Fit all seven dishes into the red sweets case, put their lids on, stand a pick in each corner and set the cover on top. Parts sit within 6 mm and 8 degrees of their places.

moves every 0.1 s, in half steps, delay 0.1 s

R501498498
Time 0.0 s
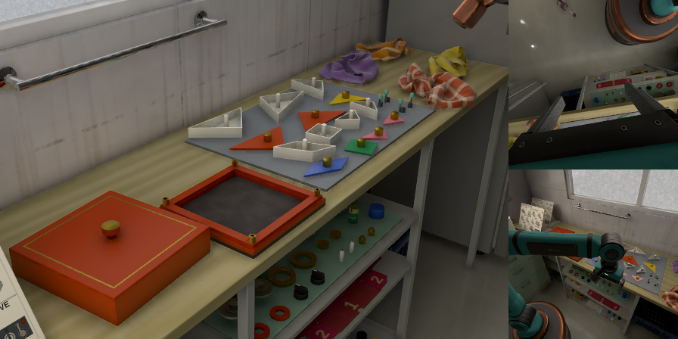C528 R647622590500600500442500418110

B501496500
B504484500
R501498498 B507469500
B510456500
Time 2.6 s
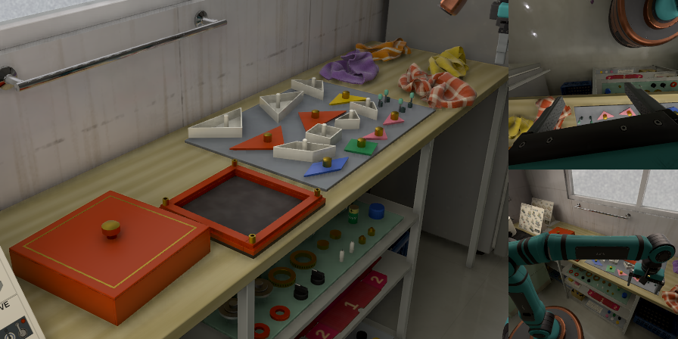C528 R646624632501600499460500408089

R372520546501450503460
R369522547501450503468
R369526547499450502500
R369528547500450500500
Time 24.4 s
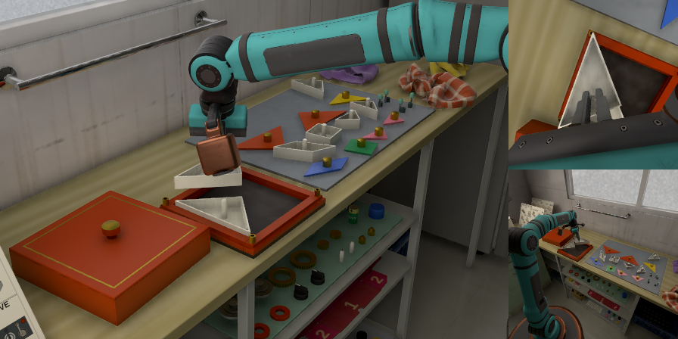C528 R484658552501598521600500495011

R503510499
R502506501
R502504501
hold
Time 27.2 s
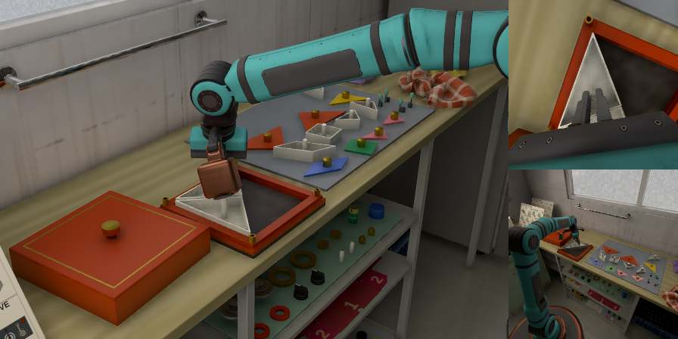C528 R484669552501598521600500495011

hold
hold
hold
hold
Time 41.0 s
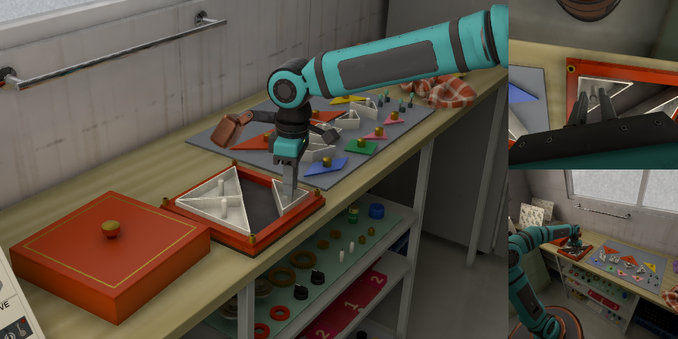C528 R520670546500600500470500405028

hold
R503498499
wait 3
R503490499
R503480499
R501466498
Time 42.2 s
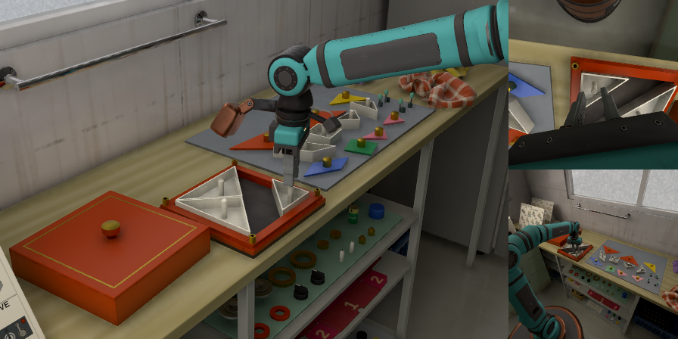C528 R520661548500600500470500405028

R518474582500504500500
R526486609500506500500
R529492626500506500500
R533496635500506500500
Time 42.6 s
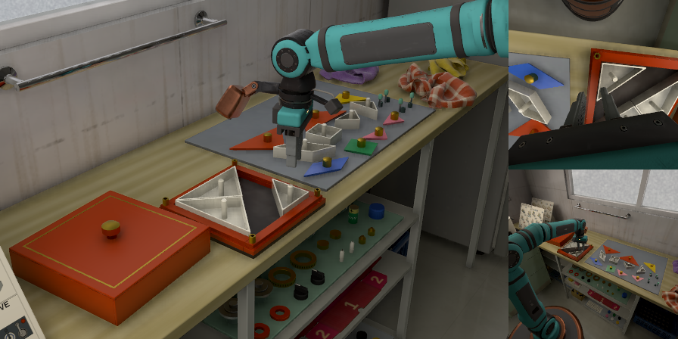C528 R523658563500600500468499405028

R533498639500506500500
R533498639501508498500
R532500637
R531506629503506499500
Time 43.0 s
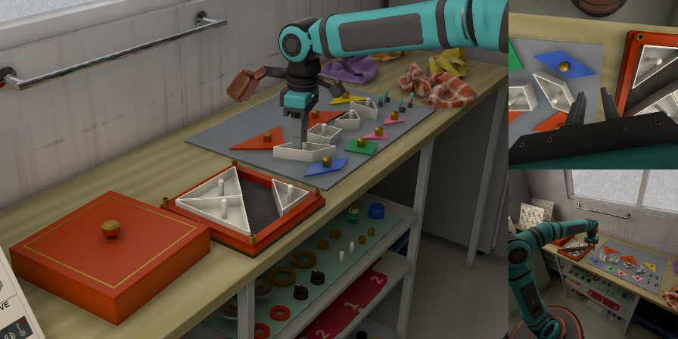C528 R528658585500600499464499407028

R528512614502506501500
R522518586
R515520558
R509518530
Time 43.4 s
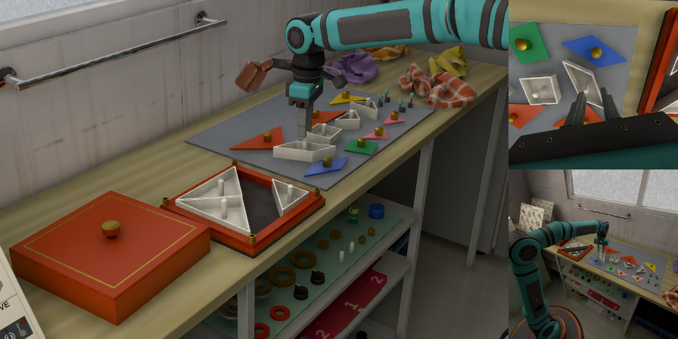C528 R531661601500600499462499408028

R504514514
R501510503
hold
R501502498
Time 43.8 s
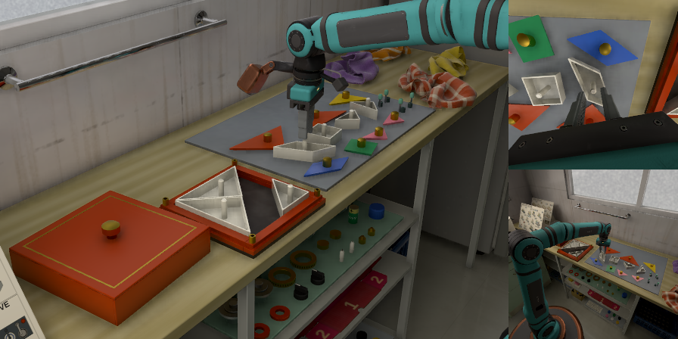C528 R532663603500600499462499408028

hold
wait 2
R501498498
R501506498
R501514498
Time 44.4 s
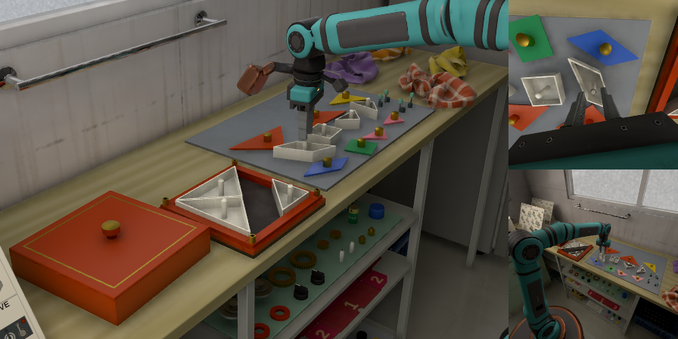C528 R532664603500600500462500408028

R501522498
R501526498
R501524498
R501518498
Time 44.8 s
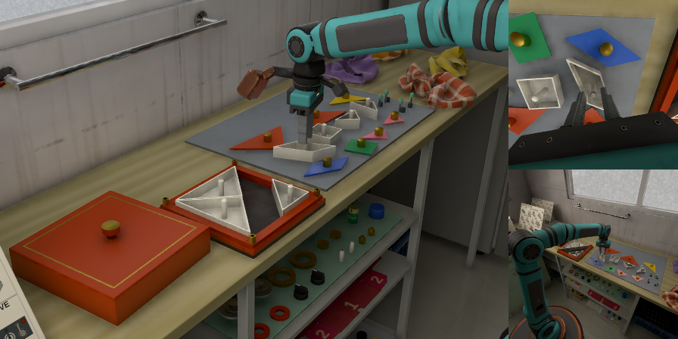C528 R532667603500600499462499408028

R501510498
R501504498500500500472
hold
hold
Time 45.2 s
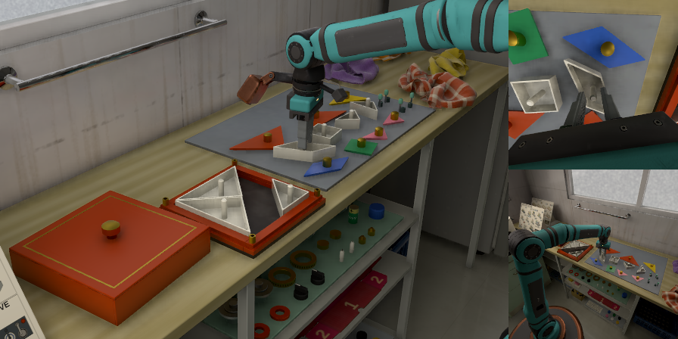C528 R532670603500600500462499408011

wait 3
R501496498
R501490498
R499480497
R499464493500498500500
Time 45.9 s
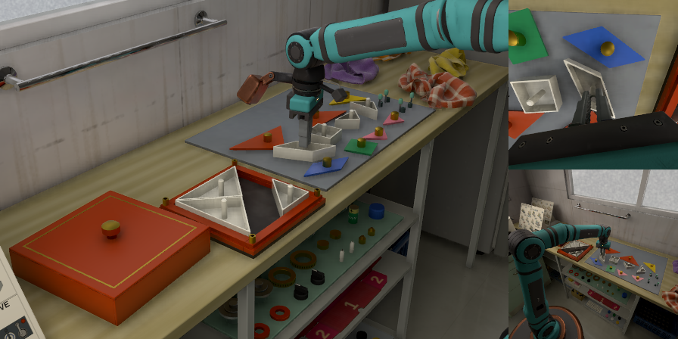C528 R532669603500600499462499408011

R497448485500494500500
R491436466500486500500
R482432443500476500500
R473440418500466500500
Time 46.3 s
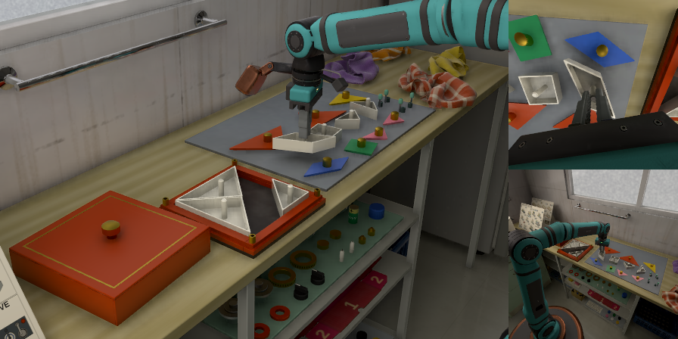C528 R530660598500600500468500405011

R466450401500456500500
R463464390500452500500
R462478387500450500500
R463488386500450500500
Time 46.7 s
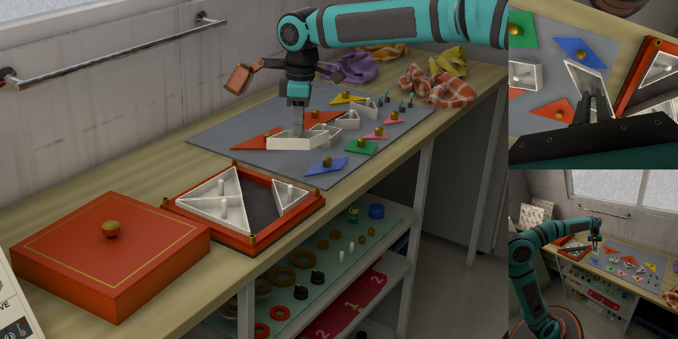C528 R525654582500600500492500400011

R462494383500448500500
R462496383499448502500
R462498383497448501500
R464500384497448501500
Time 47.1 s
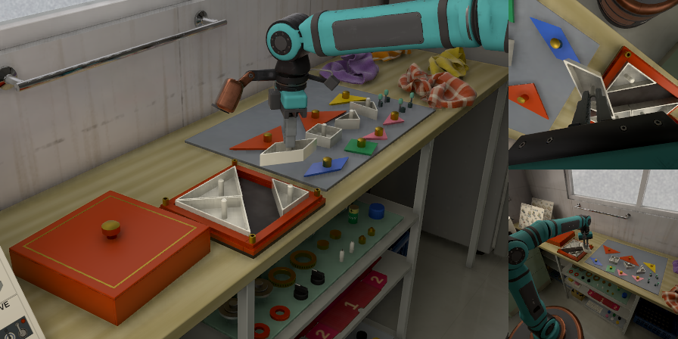C528 R519653564500600501521501402011

R461498385498450499500
R462498383500450500500
R462498383500448500500
R463500386497448501500
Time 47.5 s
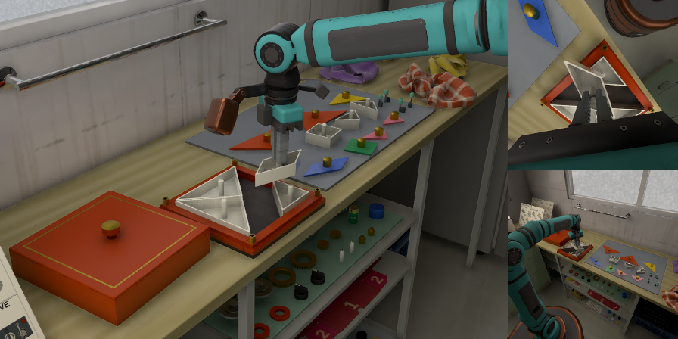C528 R513653545501600501548501412011

R465504391497452501500
R470510407497460501500
R477516427500468500500
R487522452500478500500
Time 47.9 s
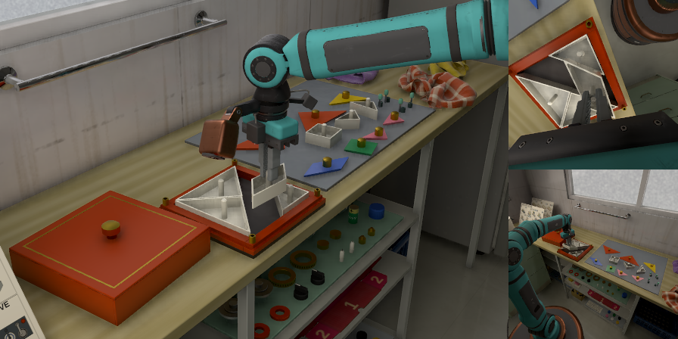C528 R508655530500600501567500426011

R493524474
R498520487
R500516496
R501510498
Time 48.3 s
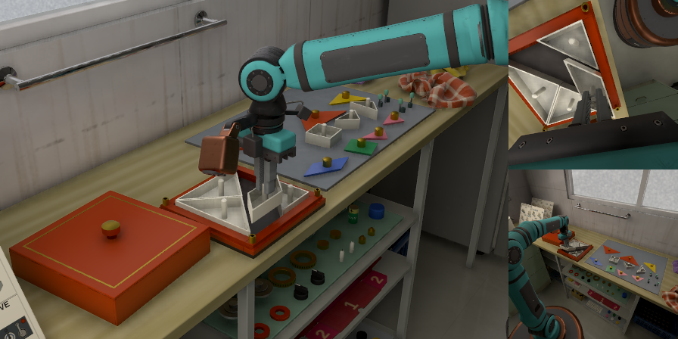C528 R506659526500600501571500430011

R502508501
R502504501
R502502501
hold
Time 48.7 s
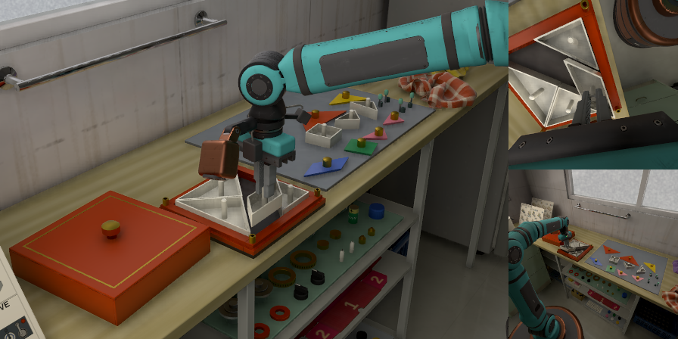C528 R506660526500600500571500430011

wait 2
R503498499
R503502499
R502506501499498502500
R502510501
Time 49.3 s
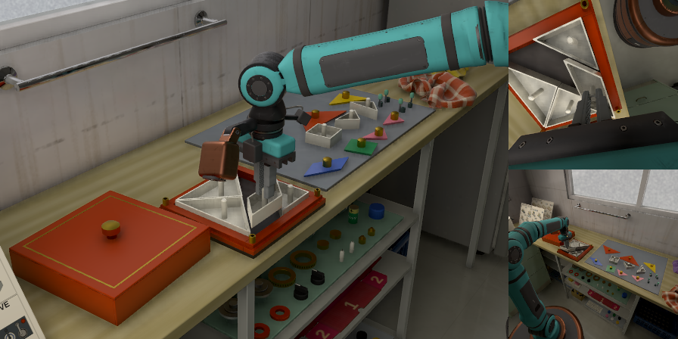C528 R506661526500600500571500430011

R502510501
R503510499
R503510499
R503512499
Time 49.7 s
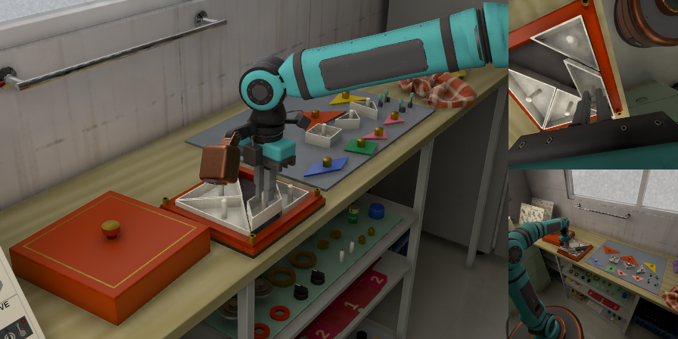C528 R506663526500600500572500430011

R502512501
R502512501
R500510500
R501510498
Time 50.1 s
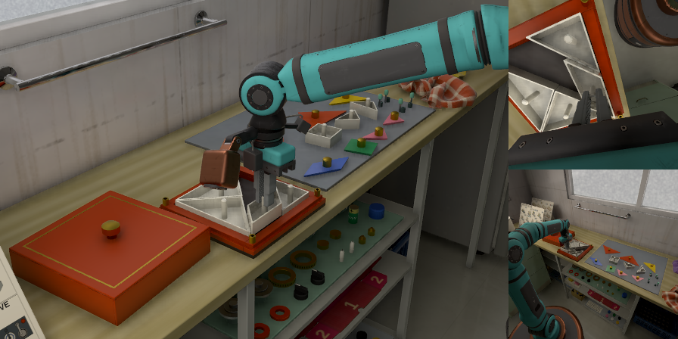C528 R506665526500600500572500430011

R503512499
R503512499
R503512499
R502512501
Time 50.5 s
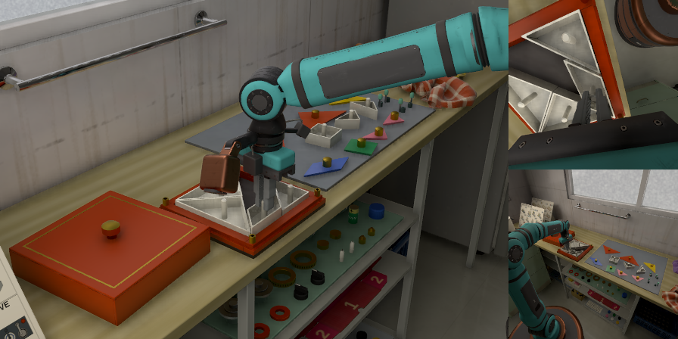C528 R506668526500600500572500430011

R502510501
R502508501
R503504499500500500517
hold
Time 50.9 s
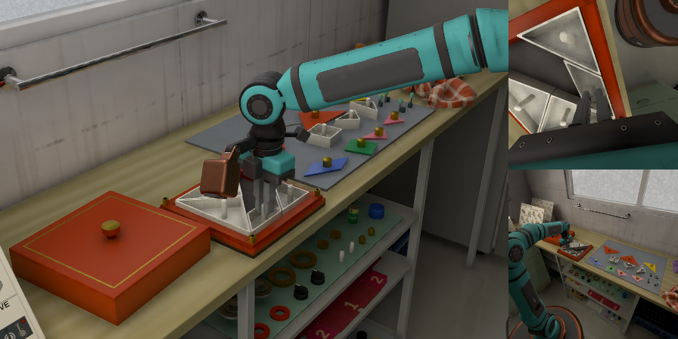C528 R506669526500600500572500430012

hold
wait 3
R502496501
R502490501
R502480501
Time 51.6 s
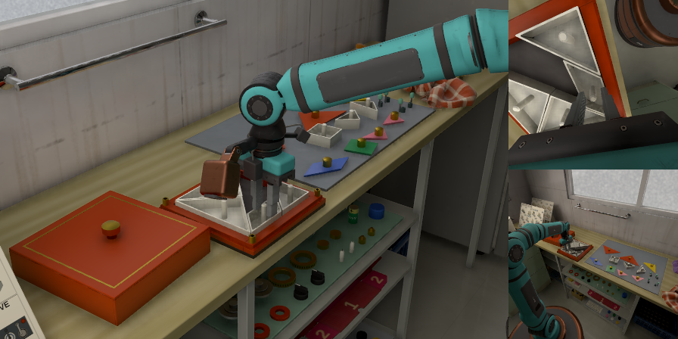C528 R506670526500600500572500430028

R503466499
R504454502
R506446510
R512448524
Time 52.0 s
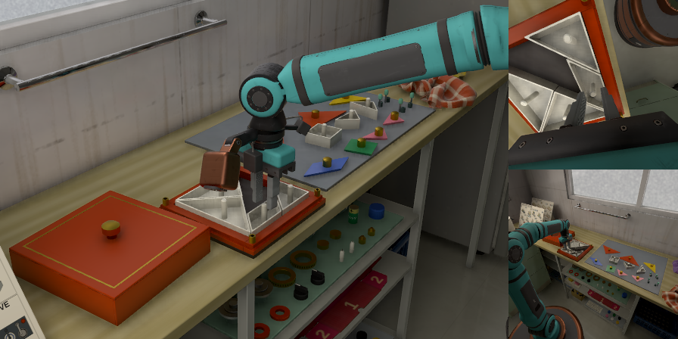C528 R507663527500600500572500430028

R522456552
R535470579
R544482605
R551490622
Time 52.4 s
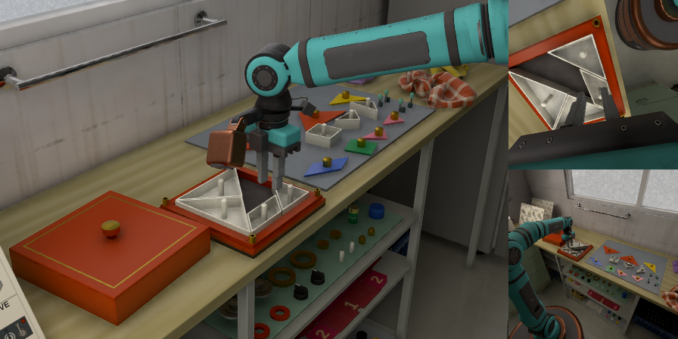C528 R511658538500600500572500430028

R556496631
R557498636
R559498637
R559498637
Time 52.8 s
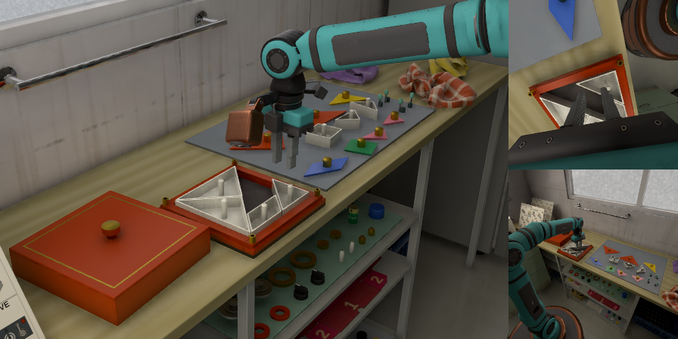C528 R519658559500600499572500430028

R559498637
R559498637
R559498637
R559500637
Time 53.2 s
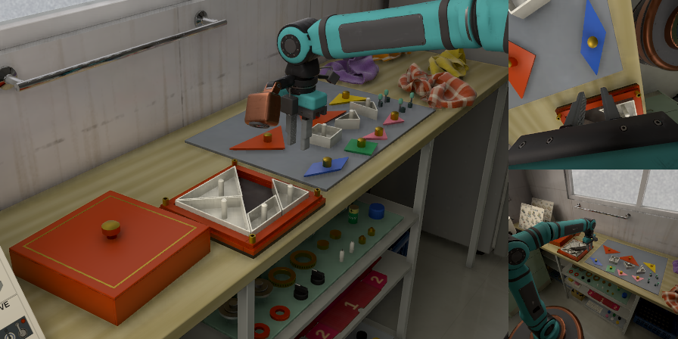C528 R528658581500600499572500430028

R559498637
R559498637
R557500636501498498500
R555502635
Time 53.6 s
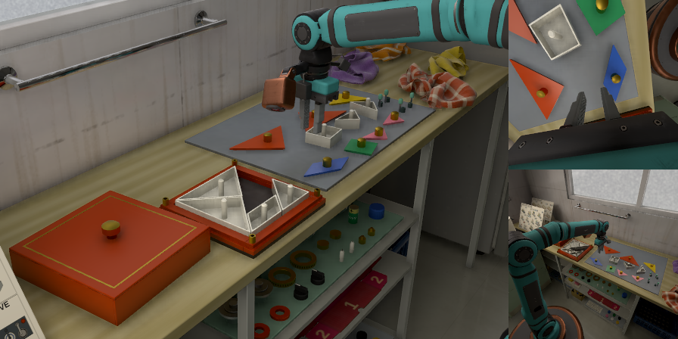C528 R536657603500600499572500430028

R553510627
R548516611
R536520582503500499500
R525524556
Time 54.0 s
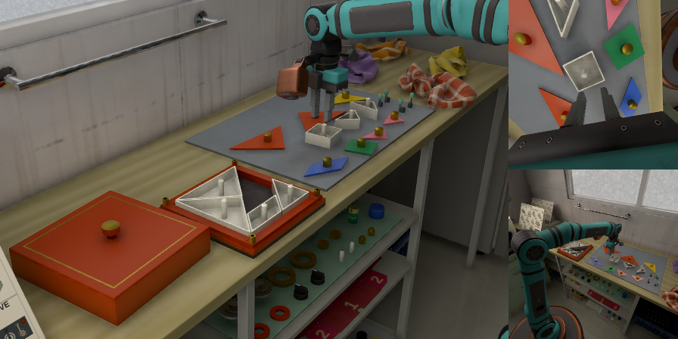C528 R544660622500600499572499431028

R514520530
R507516513
hold
R501504498
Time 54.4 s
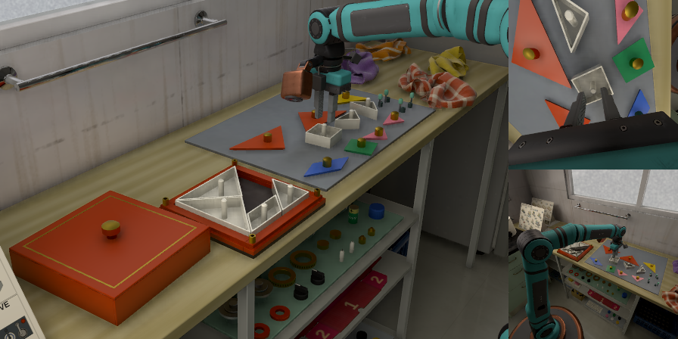C528 R545663626500600500572500431028

hold
hold
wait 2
R499502497
R499510497
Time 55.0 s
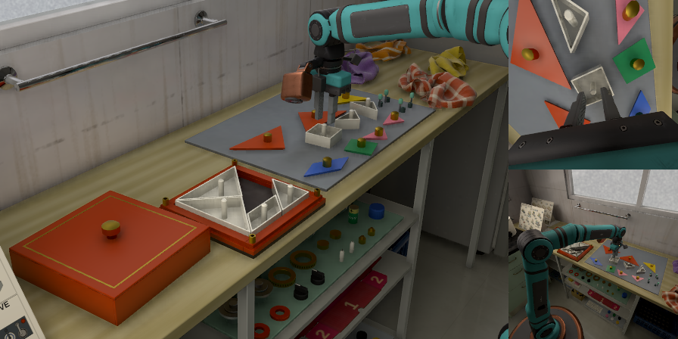C528 R545664626500600500572500431028

R499518497
R499526497
R499526497
R501520498
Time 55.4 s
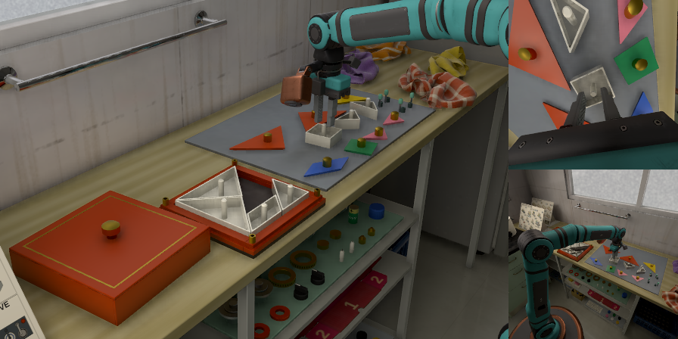C528 R545667626500600500572500431028

R501512498
R501506498500500500472
hold
hold
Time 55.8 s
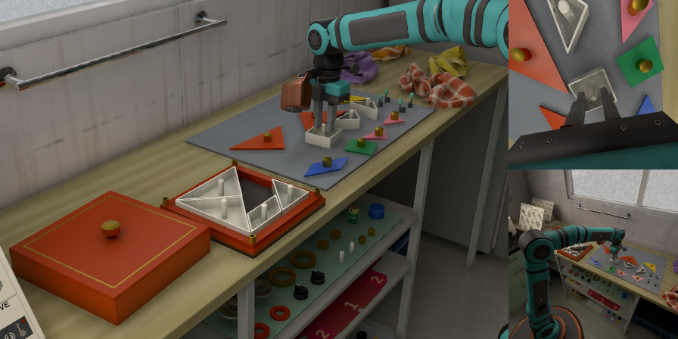C528 R545669626500600500572500431011

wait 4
R501490498
R500480496
R497464492500502500500
R491448482502506501500
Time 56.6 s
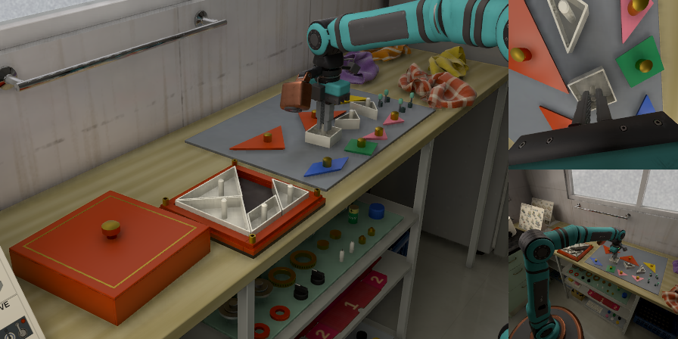C528 R545668626500600500572499431011

R479438462500512500500
R465434438500520500500
R449440412500530500500
R439450393500536500500
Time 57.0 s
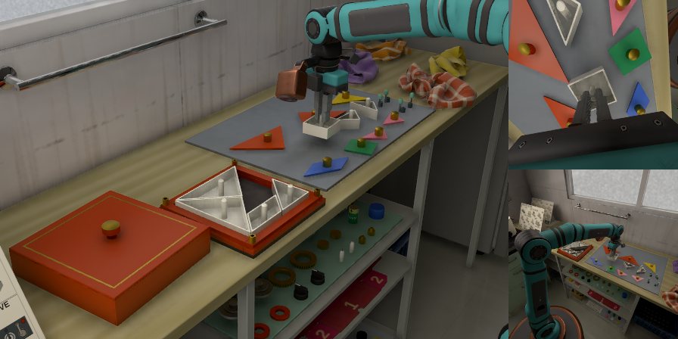C528 R542659619500600500567500426011

R432464381500540500500
R430480375500542500500
R428490374499544502500
R426496373499544502500
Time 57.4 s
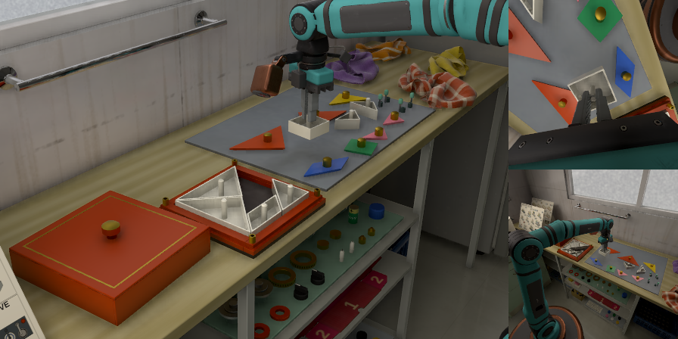C528 R531654601501600500549500413011

R426496373499544502500
R426496373499542502500
R428498374499542502500
R428498374499542502500
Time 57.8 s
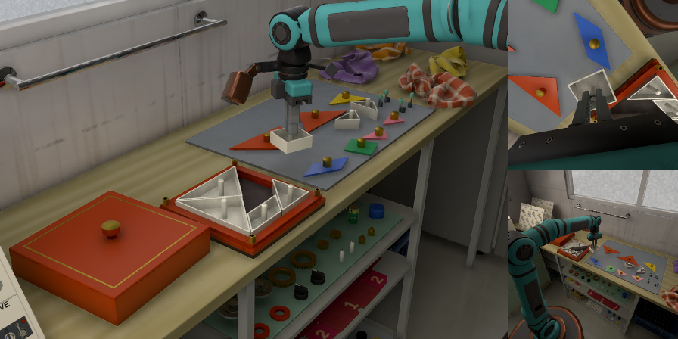C528 R519654581501600500526500403011

R427498376500544500500
R432500381500542500500
R442508400499536502500
R456514420499526502500
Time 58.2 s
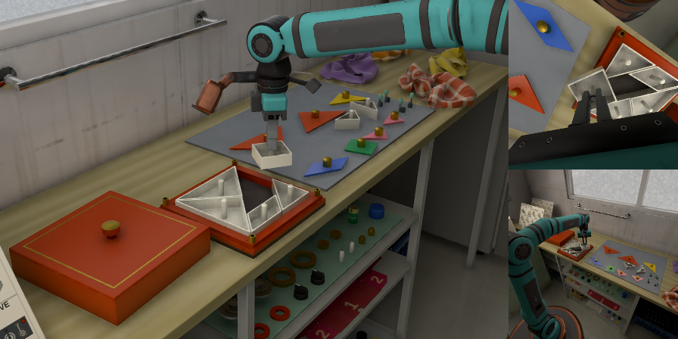C528 R508654561501600500503500400011

R471520448499518502500
R485524469
R494520486
R500516496
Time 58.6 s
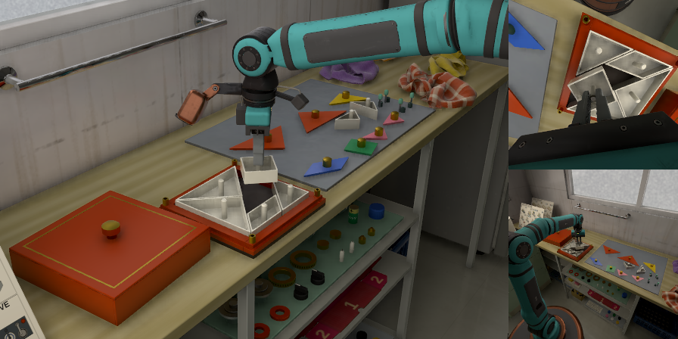C528 R503658553500600500493500400011

R502510501
R502508501
hold
R503502499
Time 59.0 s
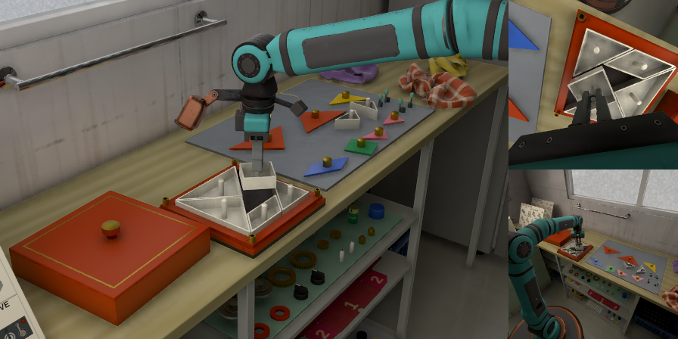C528 R503660553500600500492500400011

R503500499
hold
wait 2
R501502498
R503506499
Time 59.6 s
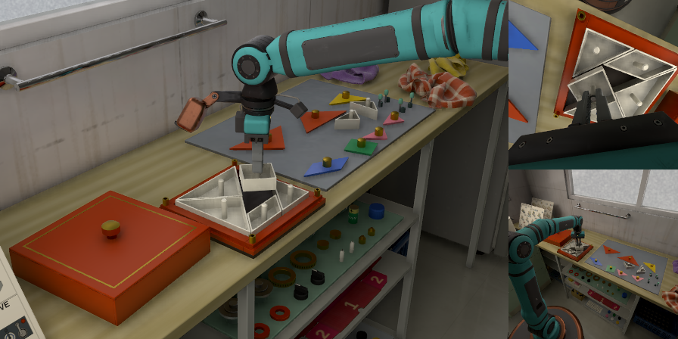C528 R503660553500600500492500400011

R503510499
R502510501
R500510500
R500510500
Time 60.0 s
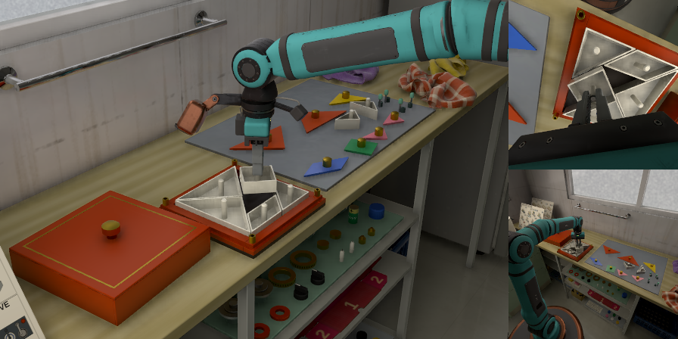C528 R503662553500600500492500400011

R503512499
R503512499
R503512499
R502512501
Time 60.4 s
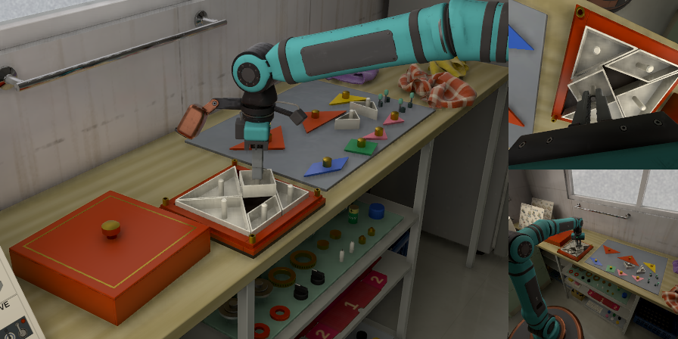C528 R503665553500600500492500400011

R502512501
R503512499
R501510498
R501510498
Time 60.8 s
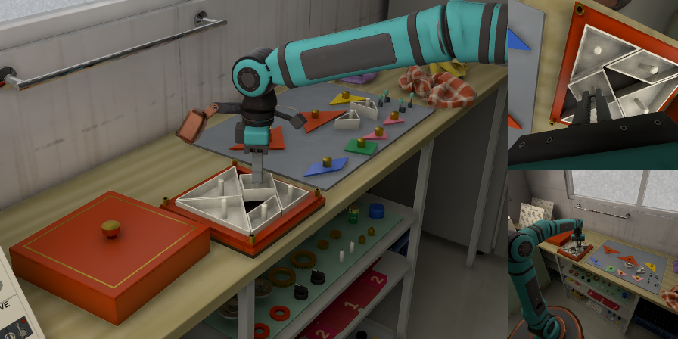C528 R503667553500600500492500400011

R501510498
R503510499
R503508499
R502506501500500500517
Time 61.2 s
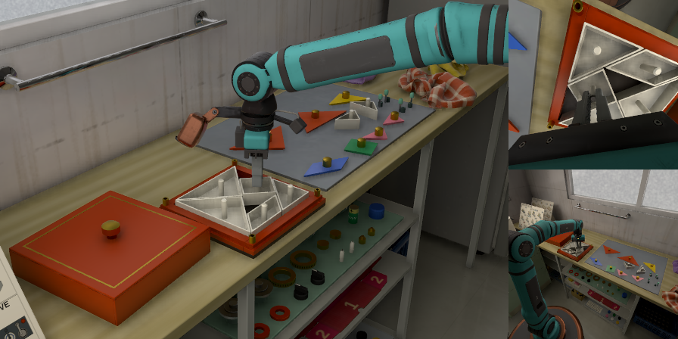C528 R503669553500600500492500400011

hold
hold
hold
hold
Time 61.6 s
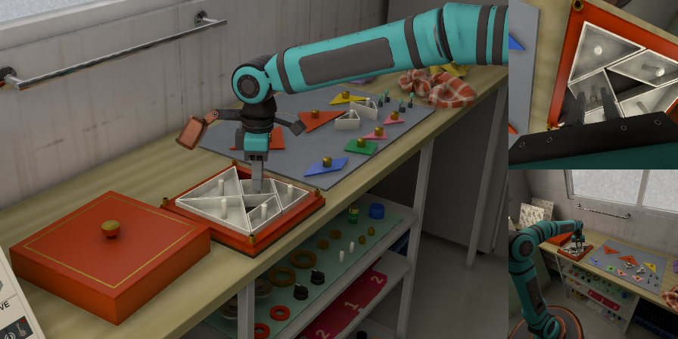C528 R503670553500600500492500400028

hold
R503494499
R503488499
R503480499
R501466498
R502454501
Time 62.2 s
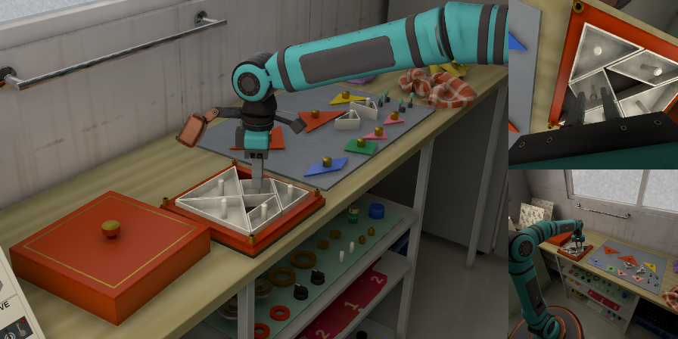C528 R503667553500600500492500400028

R507446508
R516448522
R532458546
R548470568
